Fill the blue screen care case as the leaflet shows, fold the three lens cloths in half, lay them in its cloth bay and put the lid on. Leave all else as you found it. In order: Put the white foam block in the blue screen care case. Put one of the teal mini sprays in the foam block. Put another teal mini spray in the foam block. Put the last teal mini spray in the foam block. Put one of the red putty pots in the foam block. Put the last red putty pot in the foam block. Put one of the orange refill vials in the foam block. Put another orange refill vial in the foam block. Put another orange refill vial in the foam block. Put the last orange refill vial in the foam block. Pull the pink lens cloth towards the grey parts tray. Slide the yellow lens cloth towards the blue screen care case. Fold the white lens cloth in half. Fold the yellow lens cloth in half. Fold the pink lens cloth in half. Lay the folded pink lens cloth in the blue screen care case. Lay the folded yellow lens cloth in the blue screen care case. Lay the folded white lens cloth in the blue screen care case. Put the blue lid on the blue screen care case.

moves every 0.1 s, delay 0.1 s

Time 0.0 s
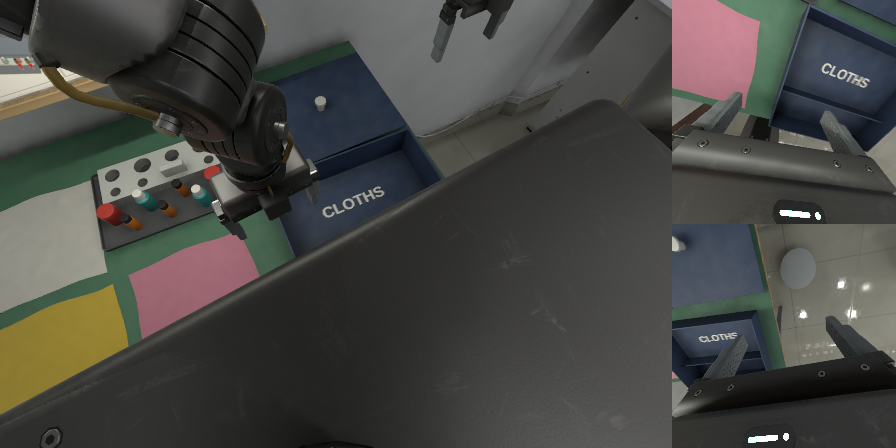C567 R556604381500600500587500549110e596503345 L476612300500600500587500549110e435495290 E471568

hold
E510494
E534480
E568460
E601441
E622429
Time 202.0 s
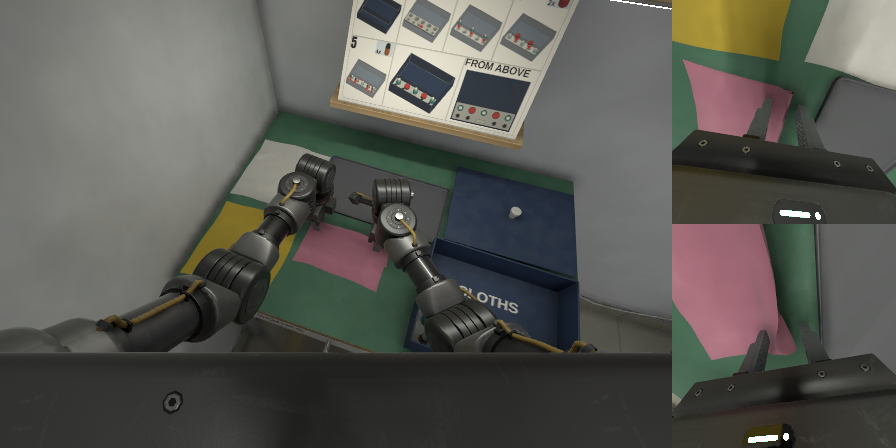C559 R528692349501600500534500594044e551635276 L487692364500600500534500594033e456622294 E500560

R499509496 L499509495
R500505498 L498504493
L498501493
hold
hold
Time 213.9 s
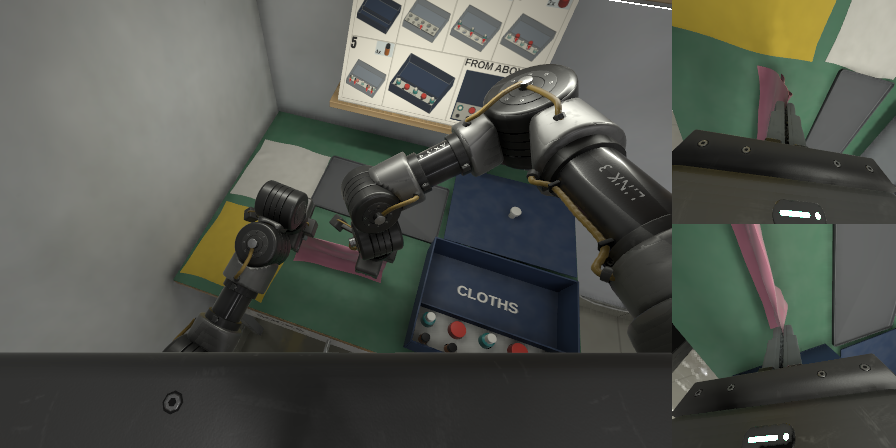C559 R519668325508597525533474591002e561570331 L478668340509597525533474591002e440640263 E500560

R491490475503500498500e458486497 L491490474503500499500e488506474
R494492481502500498500e467489496 L494493481502500499500e493503480
R496494487e474489496 L496495487502500499500e495501486
L498498494
L499499498
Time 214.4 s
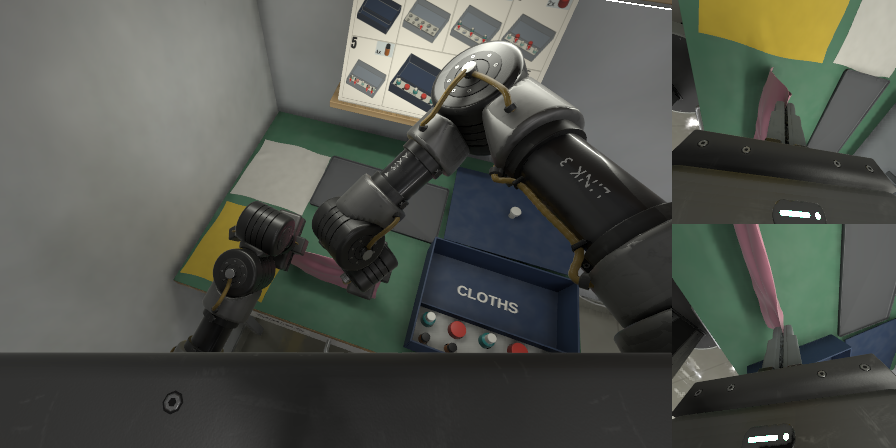C559 R516664316511595529532469590002e543563331 L475664330510595529533469589002e434642252 E500560

hold
R500500500
hold
R500499499501500500500
hold
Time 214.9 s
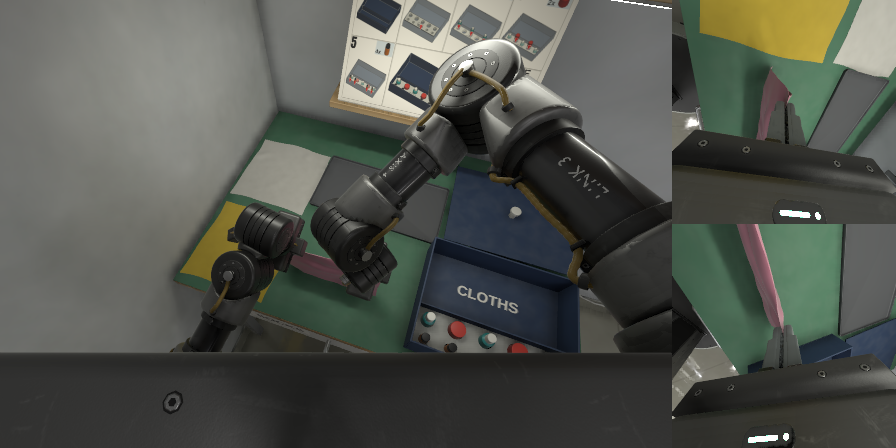C559 R516664315511595529532469590002e542563331 L475664330510595529533469589002e433642251 E500560

R500500500
hold
hold
hold
hold
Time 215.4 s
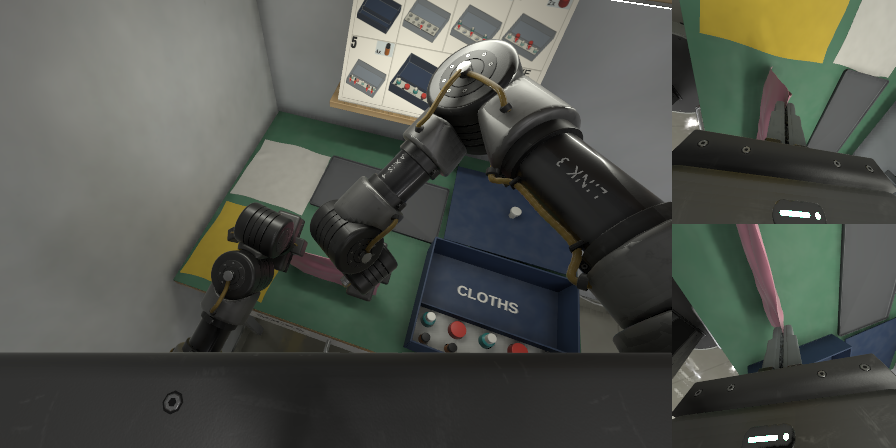C559 R516664315511595529532469589002e541563330 L475664330510595529533469589002e433642251 E500560

hold
R501503504499500500500 L501503504499500500500
R503508509498500501500 L503507509498500501500
R506513515497500501500 L506512515497500501500
R507516518496500502500 L507515518496500502500
R508517520496500502500 L508517520496500502500
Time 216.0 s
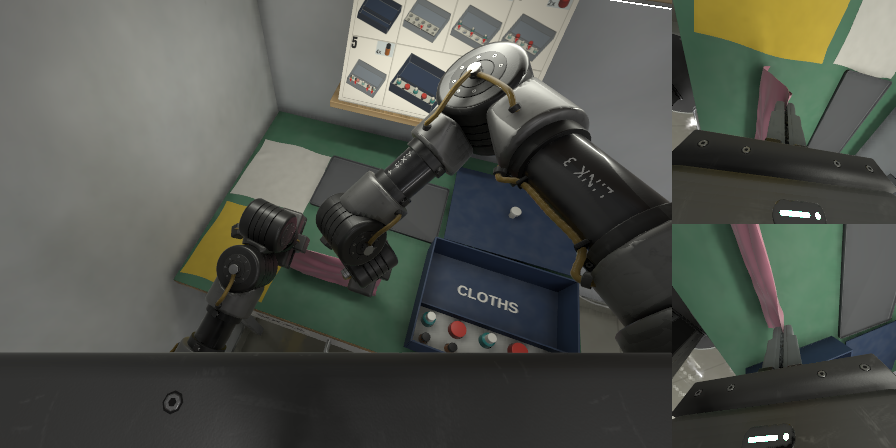C559 R517667318511596527532471590002e546564331 L476666333510596527533471590002e436642254 E500560

R507517520496500502500e531513501 L507517520496500502500
R507516520496500502500e532516499 L507517520496500501500
R507517520496500502500e529516498 L507517519496500501500
R508517520496500502500 L508516520496500501500
R508517520496500502500 L507517520496500502500
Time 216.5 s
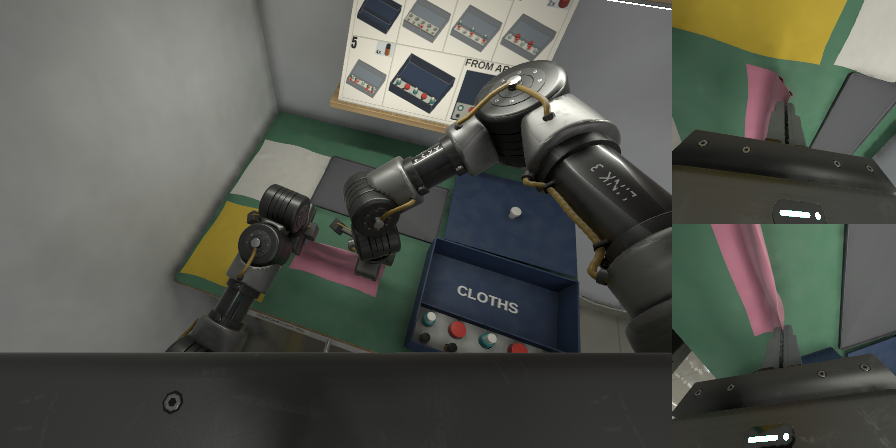C559 R520675328508598520533478592002e560570332 L479675342507598520533479592002e442639264 E500560

R507516521496500502500 L507517520496500501500
R507517520496500502500 L507517520496500501500
R507517519495500502500 L507516520496500501500
R507517519496500502500 L507516520496500502500
R507516521496500502500 L507516520496500502500
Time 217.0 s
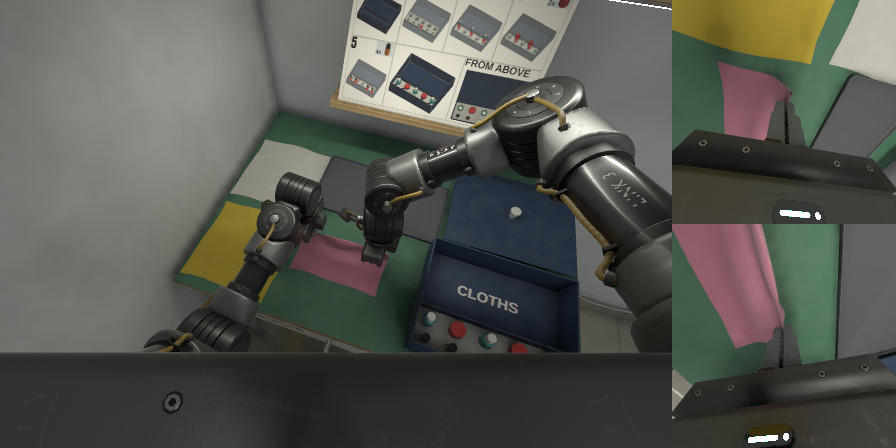C559 R524683337505599513534486593002e567574330 L483683352505599513534486593002e448635274 E500560

R508516520496500501500e506514495 L508515520497500501500
R508514521e504514495 L507513521498500501500
R507512520 L508511520
R506509517 L506509517
R505506514 L505507513
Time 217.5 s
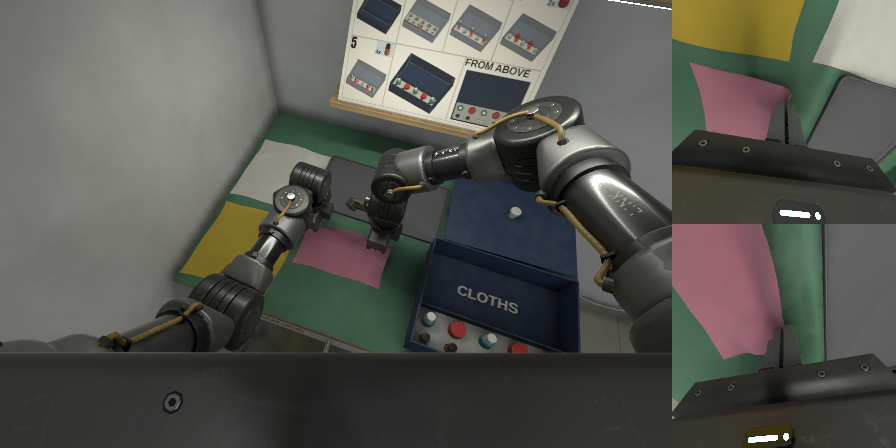C559 R527690347503600508534491594002e568580328 L486690361502600508534492594002e453628286 E500560

L503503508
R501501503
hold
hold
L499500500
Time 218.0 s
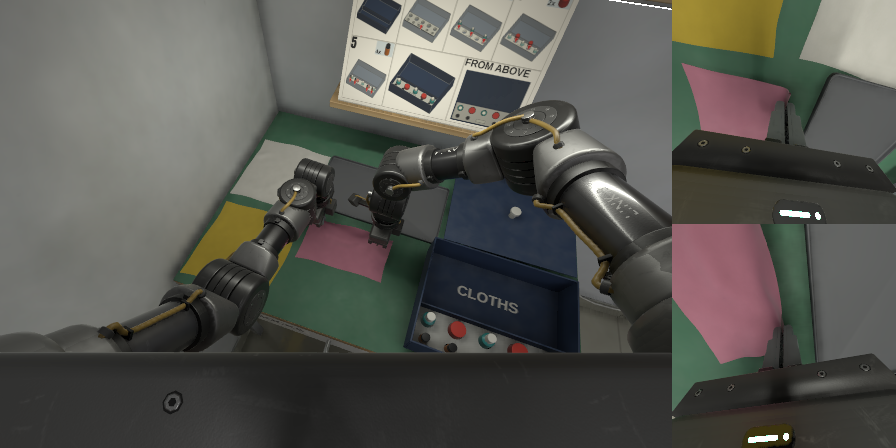C559 R528692351503600508534491594002e568581328 L488692365503600508534491594002e455625290 E500560

hold
hold
L499500500
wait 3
R501500501500500500520 L500500501500500500520
R501501503500500500529 L501500503500500500529
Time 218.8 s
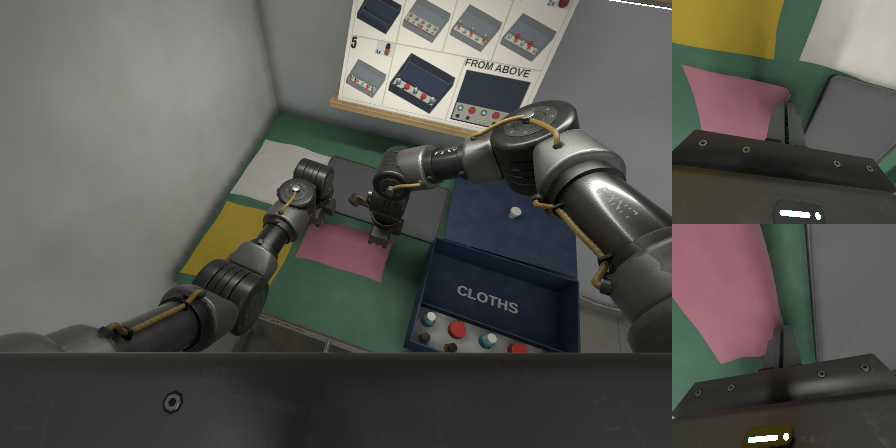C559 R528692351503600508534491594002e568581328 L487692365503600508534491594002e455625290 E500560

R502500505 L502500505
R501500505500500500521 L502500505500500500532
R501497504 L501498504
R501494502500500500503 L501494503500500500507
R501489501 L501488501
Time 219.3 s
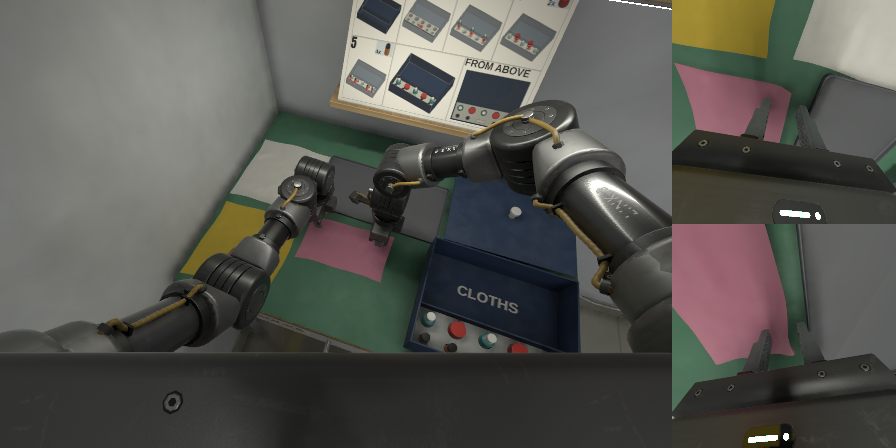C559 R529692352503600508534491594040e568581328 L488692367502600508534491594040e456624292 E500560

R500484499 L500484499
R499480497501500500500 L499480496501500499500
R498477494502500500503 L498478494502500499503
R498476492502500499500 L497476492503500499500
R496474492503500499500e504481505 L497475491503500499500
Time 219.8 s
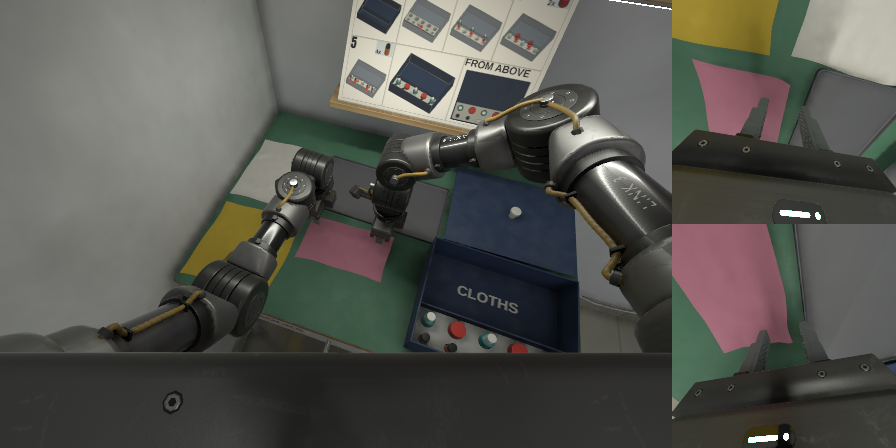C559 R529683351504599510534489593043e571576329 L488683366504599510534489593042e455625290 E500560

R497478492e499483505 L497478492
R498484495502500499500e500488503 L498484495501500499500
R499491497e501495501 L499492497501500500500
Re501499500 L500497499
hold
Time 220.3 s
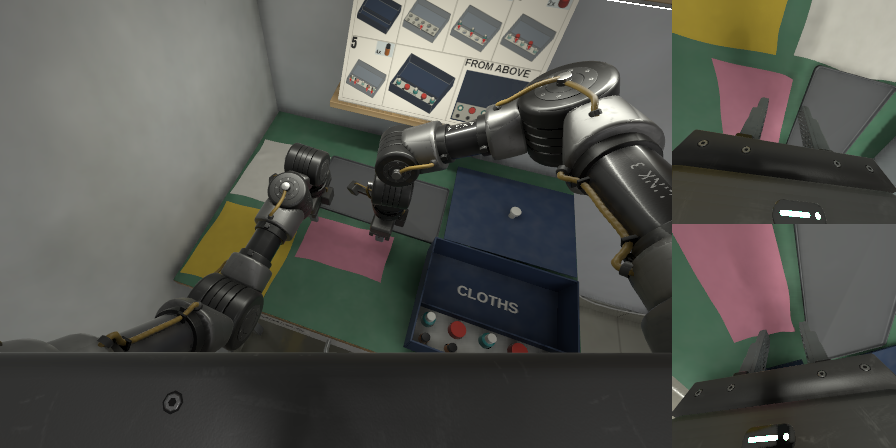C559 R528675349505599513534486593043e572569331 L487675363505599513534486593042e453629286 E500560

hold
hold
Re502504499
Re508516495
Re514527491
Re515533488
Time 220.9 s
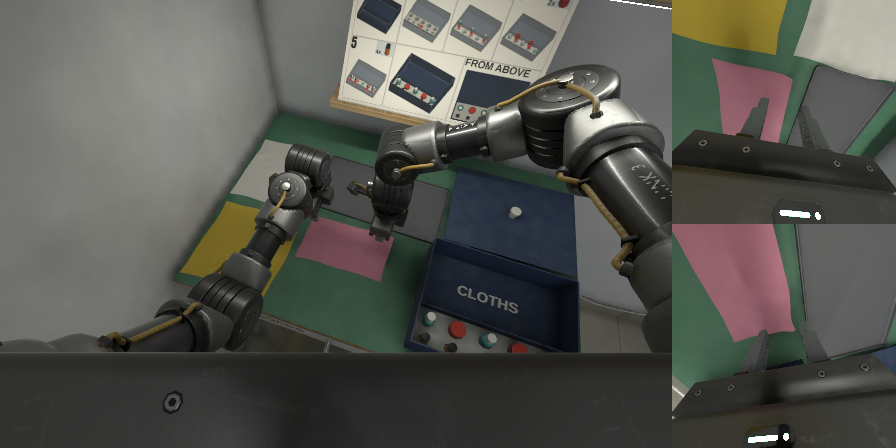C559 R528675349505599513534486593043e573571331 L487675363504599513534486593042e452629286 E500560

Re512533487
Re509531487
Re506531486
Re504531485
Re501531484
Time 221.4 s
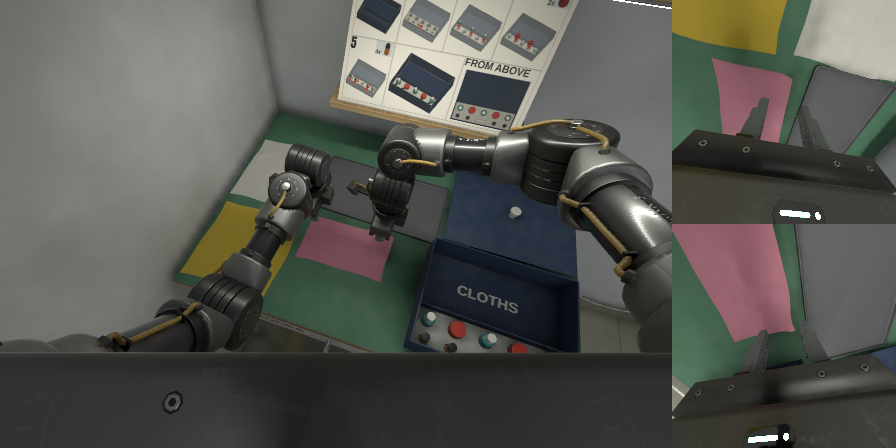C559 R528675349505599513534486593043e579586325 L487675363504599513534486593042e452629286 E500560

Re499525487
hold
hold
hold
hold
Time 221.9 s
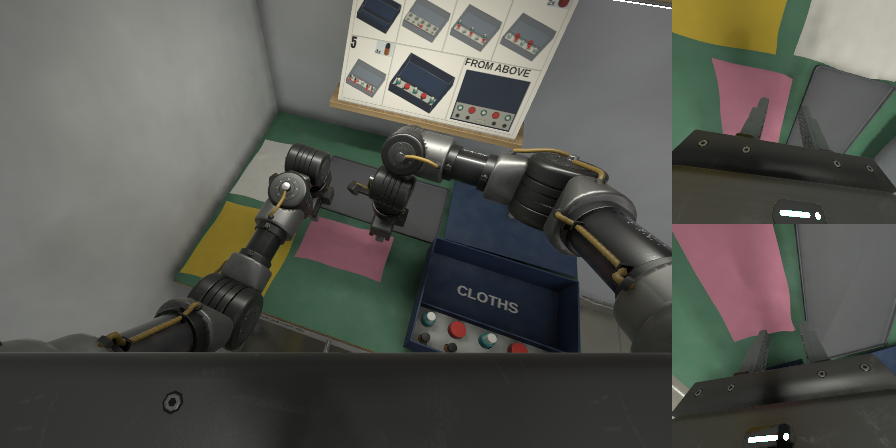C559 R528675349505599513534486593043e579595320 L487675363504599513534486593042e452629286 E500560

hold
hold
hold
Le497498505
hold
Le497496508
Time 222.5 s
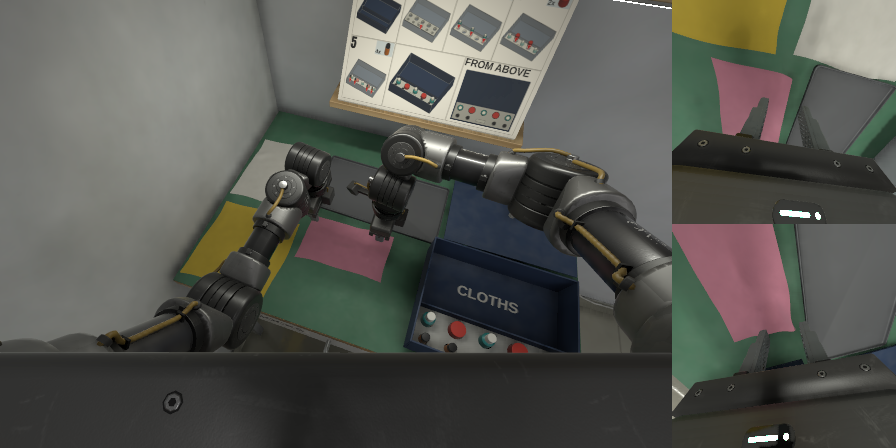C559 R528675349505599513534486593043e579595320 L487675364504599513534486593042e452629286 E500560

L499500499500501500500
R500500501500499500500 L497500499501503500500
R500500502501498500500e501495503 L495500498502505501500
R500500503501496500500e502492504 L492500498503508501500
R500500504502495499500e502491504 L489500497504510502500
